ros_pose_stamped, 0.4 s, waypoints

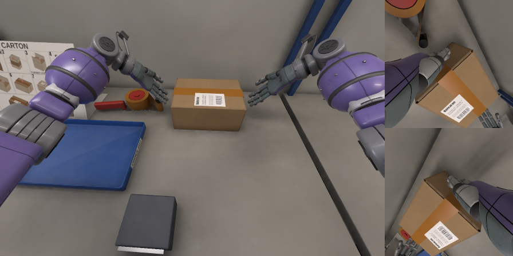R 657 -176 181, 3 99 -13, 26 -14 -96, 30, tips 56 103 74, 27 143 97, 4 154 102, -17 145 98. L 656 110 181, 4 -99 -13, -25 -14 96, 30, tips 55 -104 74, 27 -144 97, 4 -153 102, -18 -145 97. Base. Head 3 49. Camera 163 4 492, 65 4 -76, 6 -100 0
right_pose: {position: {x: 0.6573, y: -0.1763, z: 0.1814}, orientation: {x: -0.748, y: -0.087, z: -0.097, w: 0.651}}
right_gripper: {position: 0.0300}
right_thumb: {thumb_x: 0.0560, thumb_y: 0.1034, thumb_z: 0.0741}
right_index: {index_x: 0.0271, index_y: 0.1433, index_z: 0.0971}
right_middle: {middle_x: 0.0043, middle_y: 0.1535, middle_z: 0.1018}
right_ring: {ring_x: -0.0175, ring_y: 0.1449, ring_z: 0.0975}
left_pose: {position: {x: 0.6565, y: 0.1105, z: 0.1806}, orientation: {x: 0.748, y: -0.082, z: 0.101, w: 0.650}}
left_gripper: {position: 0.0299}
left_thumb: {thumb_x: 0.0553, thumb_y: -0.1037, thumb_z: 0.0744}
left_index: {index_x: 0.0273, index_y: -0.1438, index_z: 0.0970}
left_middle: {middle_x: 0.0042, middle_y: -0.1535, middle_z: 0.1022}
left_ring: {ring_x: -0.0179, ring_y: -0.1449, ring_z: 0.0972}
base: {forward: 0.0000, left: 0.0000, turn_left: 0.000}
head: {pan: 0.055, tilt: 0.863}

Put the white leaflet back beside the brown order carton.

right_pose: {position: {x: 0.6578, y: -0.1751, z: 0.2603}, orientation: {x: -0.748, y: -0.087, z: -0.097, w: 0.651}}
right_gripper: {position: 0.0295}
right_thumb: {thumb_x: 0.0563, thumb_y: 0.1038, thumb_z: 0.0743}
right_index: {index_x: 0.0270, index_y: 0.1428, index_z: 0.0976}
right_middle: {middle_x: 0.0047, middle_y: 0.1530, middle_z: 0.1017}
right_ring: {ring_x: -0.0174, ring_y: 0.1444, ring_z: 0.0976}
left_pose: {position: {x: 0.6563, y: 0.1102, z: 0.2878}, orientation: {x: 0.748, y: -0.082, z: 0.101, w: 0.650}}
left_gripper: {position: 0.0288}
left_thumb: {thumb_x: 0.0554, thumb_y: -0.1037, thumb_z: 0.0745}
left_index: {index_x: 0.0272, index_y: -0.1438, index_z: 0.0971}
left_middle: {middle_x: 0.0041, middle_y: -0.1528, middle_z: 0.1023}
left_ring: {ring_x: -0.0179, ring_y: -0.1442, ring_z: 0.0981}
base: {forward: 0.0000, left: 0.0002, turn_left: 0.000}
head: {pan: 0.054, tilt: 0.863}
